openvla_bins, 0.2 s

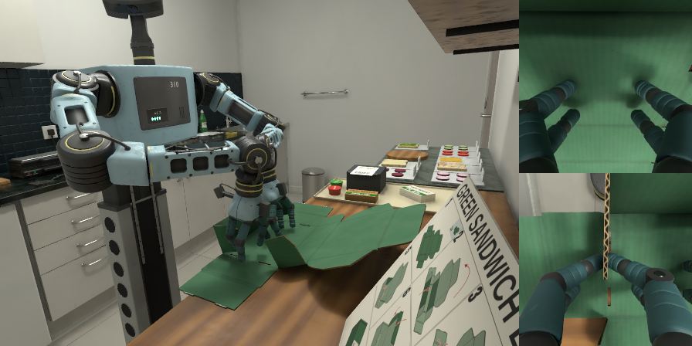R -34 168 738, -8 94 33, 52 -25 82, 0, tips 18 -6 130, 19 7 130, -19 38 131, -19 -38 131. L 55 150 857, 27 96 11, 52 -24 82, 60, tips 18 38 131, 19 -38 131, -19 -38 131, -19 38 131. Base. Camera 1247, -6 -97 -25

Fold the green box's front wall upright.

131 135 129 130 127 132 0 128 128 128 128 128 128 128 128 128 128 128 128 128 127 128 128 128 128 151 128 128 128 128 128 128 128 128 128 128 128 128 128 128 128
